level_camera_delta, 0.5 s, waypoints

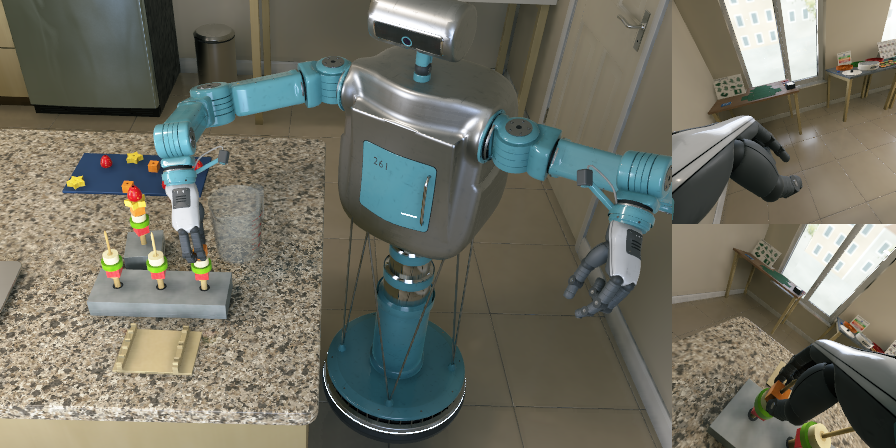R -240 846 977, 15 99 0, 3 0 -100, 20, tips 15 27 124, 21 63 125, 4 62 125. L 398 700 712, -49 87 -6, -12 0 99, 14, tips 15 -27 124, 15 -67 125, 7 -44 74. Base. Camera 991, 2 62 79, 100 -4 0

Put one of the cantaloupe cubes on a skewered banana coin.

R500500500500501501503t500498500i500501500m500501500 L500500500499501501501t500500500i500501500m500500500 B500499500
